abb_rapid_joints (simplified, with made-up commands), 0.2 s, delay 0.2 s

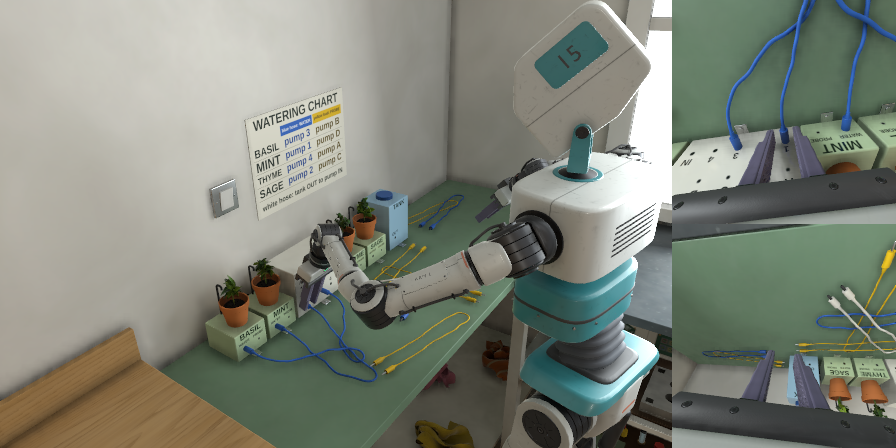R joints 66 63 -73 138 39 -82 74, 476 -230 174, 67 0 -74, 0 100 0, 32. L joints 53 42 -47 76 48 -80 35, 624 362 55, 35 8 -93, -22 98 0, 31. Torso joints 400. Base. Camera -502 1090 955, 72 -54 -44, -62 -78 -6
T_ROB_R: MoveAbsJ [65.6,63.3,-72.5,138.0,39.3,-82.2,73.5], v10, fine, tool0;
T_ROB_R: g_MoveTo 32.0;
T_ROB_L: MoveAbsJ [52.6,41.9,-47.3,76.0,48.1,-79.6,34.8], v10, fine, tool0;
T_ROB_L: g_MoveTo 30.6;
Set_torso [399.7];
Set_base [0.0,0.0,0.0];

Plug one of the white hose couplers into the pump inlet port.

T_ROB_L: MoveAbsJ [51.7,45.4,-46.3,86.7,51.1,-83.7,33.8], v300, fine, tool0;
